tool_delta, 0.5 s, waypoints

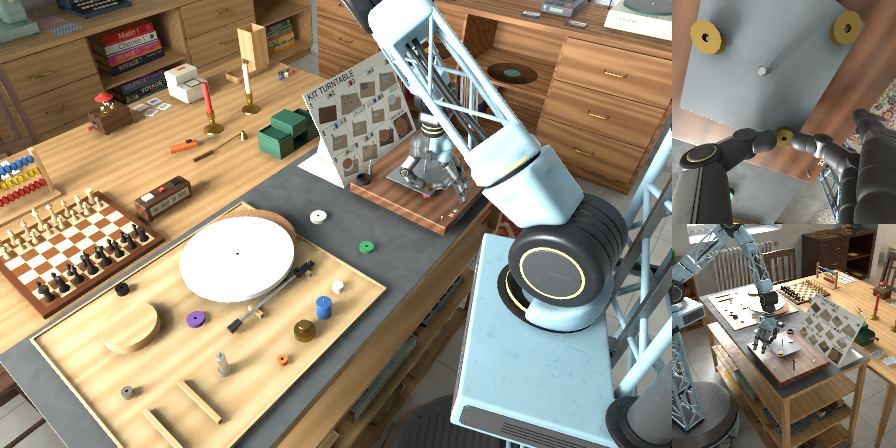R 251 814 1052, 5 100 -2, 96 -5 -27, 17, tips 0 -21 158, 30 98 175, 0 19 159, -30 97 175. Base. Camera 1709, -1 67 74, 100 1 0

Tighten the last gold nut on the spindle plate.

R498499501500496597486t500512493i500498501m500478488r500498501 B500500500
